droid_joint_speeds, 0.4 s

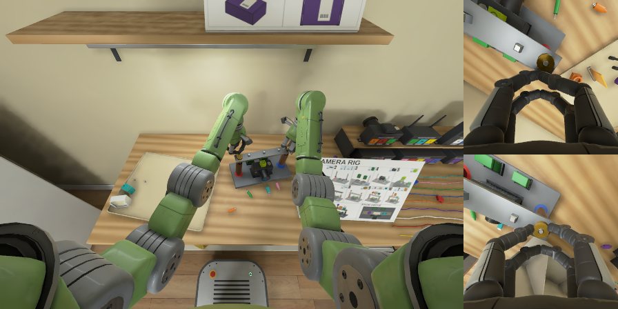R joints 9 25 41 51 111 158 152, 605 -278 1016, -1 -1 -100, 65 -76 0, 19, tips 17 -17 146, 18 18 146, -18 5 138, -18 -5 138. L joints -22 26 58 21 50 -132 22, 592 -17 1017, 0 -3 -100, -66 75 -2, 0, tips 18 2 137, 18 -4 142, -18 -5 140, -18 4 140. Torso joints 771. Base. Head 0 52. Camera 112 0 1610, 61 0 -79, 0 -100 0

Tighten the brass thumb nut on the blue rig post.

[0.00, 0.01, -0.01, 0.00, 0.00, 0.00, 0.01, 0.82, -0.002, -0.071, 0.034, 0.000, 0.099, 0.054, 0.000, 0.065, 0.035, 0.000, -0.062, 0.034, 0.00, 0.01, -0.01, 0.00, 0.00, 0.00, 0.00, 0.64, 0.000, 0.104, 0.042, 0.000, -0.142, 0.075, 0.000, -0.138, 0.071, 0.000, 0.139, 0.070, 0.000, 0.000, 0.000, 0.000, 0.00, 0.00]
